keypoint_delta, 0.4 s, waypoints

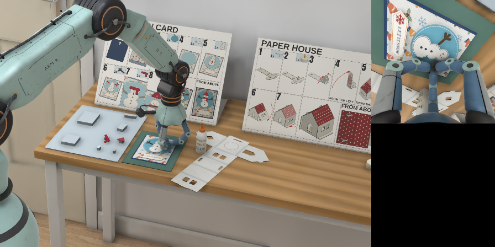R 3 1003 1582, 0 100 1, 39 -1 92, 14, tips 0 -15 132, 13 7 132, -13 7 132. Base. Camera 1014, 3 50 86, 100 -5 0

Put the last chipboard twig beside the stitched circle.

R500496500502501504498501496t500500500i500500500m500500500 B500500500
